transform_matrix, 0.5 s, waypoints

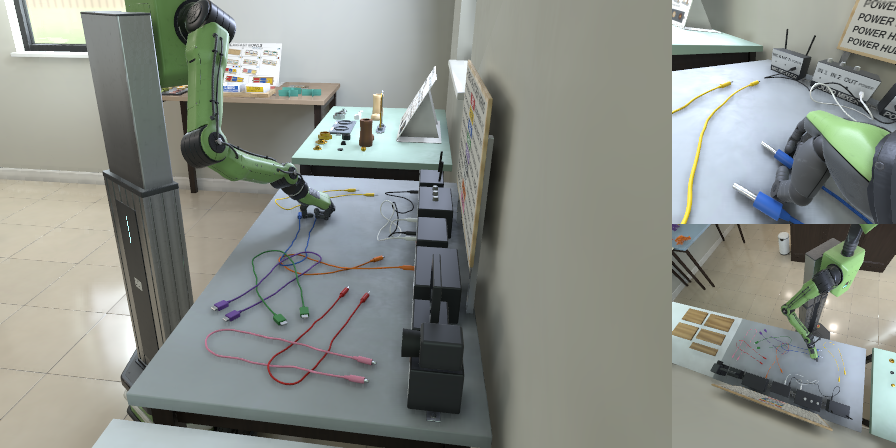R 310 -305 -4, 22 29 -93, 80 -59 0, 12, tips 17 28 106, 18 66 108, 6 44 74, -10 40 66. Base. Camera -722 -1454 663, 64 66 -41, 72 -70 0
matrix: 0.553 0.804 0.219 0.310 0.750 -0.595 0.291 -0.305 0.364 0.003 -0.931 -0.004; gripper: 0.012; thumb: 0.017 0.028 0.106; index: 0.018 0.066 0.108; middle: 0.006 0.044 0.074; ring: -0.010 0.040 0.066
base: 0.000 0.000 0.000

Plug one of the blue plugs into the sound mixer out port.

matrix: 0.553 0.804 0.219 0.310 0.750 -0.595 0.291 -0.305 0.364 0.003 -0.931 -0.005; gripper: 0.006; thumb: 0.017 0.032 0.106; index: 0.018 0.060 0.108; ring: -0.010 0.040 0.065
base: 0.000 0.000 0.001
